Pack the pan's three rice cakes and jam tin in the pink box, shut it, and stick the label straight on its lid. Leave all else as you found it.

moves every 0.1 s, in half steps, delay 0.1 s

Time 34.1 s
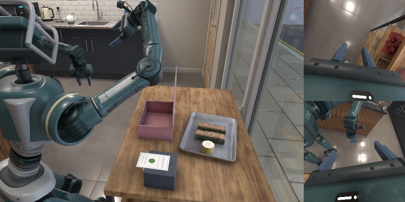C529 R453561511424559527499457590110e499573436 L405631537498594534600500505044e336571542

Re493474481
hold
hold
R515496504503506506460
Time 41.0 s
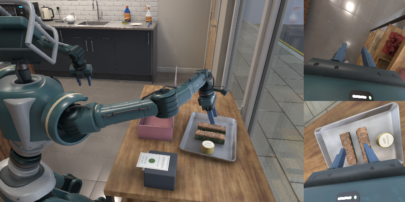C529 R571645464531594488464500407053e511591409 L405631537498594534600500505044e336571542

R494550535500494498500
R509562517e499518520
R518566501
R521556495
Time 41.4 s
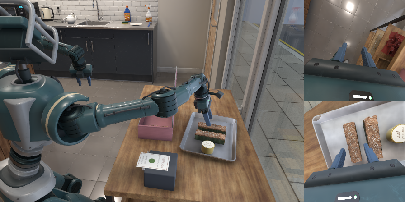C529 R570655471533594489468500405053e511594415 L405631537498594534600500505044e336571542

R515542495
R508522497
hold
R500500500
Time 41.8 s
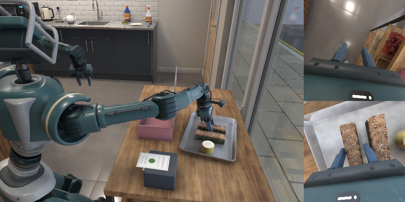C529 R573664470532594489468500405053e511598417 L405631537498594534600500505044e336571542

R500500500500500500497
hold
R500500500500500500497
hold
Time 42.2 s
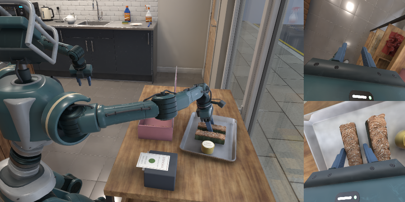C529 R573664470533594489468500405050e511598417 L405631537498594534600500505044e336571542

R500500500500500500497
hold
R500500500500500500497
hold
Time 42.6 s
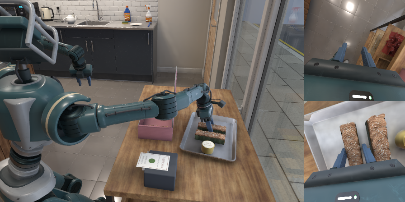C529 R573664470533594489468500405045e511598417 L405631537498594534600500505044e336571542

R500500500500500500497
hold
R500500500500500500497
hold
hold
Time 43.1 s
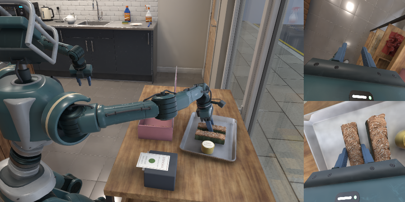C529 R573664470533594489468500405038e511598417 L405631537498594534600500505044e336571542

hold
R500476500500500500497
R500450500
R500422498500498498500
R500406498499496496500
